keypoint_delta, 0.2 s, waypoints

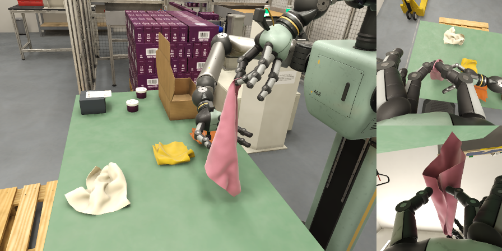R 101 427 678, 14 20 -97, 99 -1 14, 25, tips 0 -22 145, 23 102 129, 0 21 147, -23 98 133. L 131 209 629, -66 71 -25, -35 0 94, 0, tips 0 1 142, 23 -77 145, 0 -9 149, -23 -78 145. Base. Camera 587, 2 48 88, 100 -4 0

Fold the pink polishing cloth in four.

R500500495t500500500i500500499m500500500r500504496 L500500500t500478486i500500500m500544467r500500500 B500500500
